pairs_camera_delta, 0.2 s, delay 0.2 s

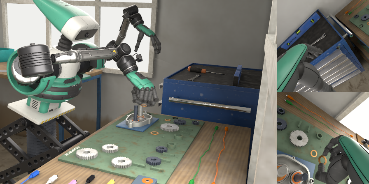R 21 56 1167, -5 97 23, 84 16 -52, 11, tips 17 28 107, 18 64 108, 6 44 64, -10 42 58, -21 41 52. L 42 -214 1601, -5 97 23, -92 -13 37, 96, tips 15 12 123, 21 -106 124, 4 -106 125, -13 -107 122, -28 -104 102. Base. Camera 422, 5 -97 -23

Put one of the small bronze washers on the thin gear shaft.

R: position x=-23 y=-12 z=+31 rotation rx=+0.3 ry=-6.9 rz=-1.5 grip=-11 thumb thumb_x=+0 thumb_y=+2 thumb_z=-2 index index_x=+1 index_y=-4 index_z=-2 middle middle_x=+0 middle_y=+0 middle_z=+0 ring ring_x=+0 ring_y=-1 ring_z=+0 little little_x=+1 little_y=-1 little_z=+1 | L: position x=+0 y=+0 z=+0 | base forward=+0 left=+0 turn_left=+0.0
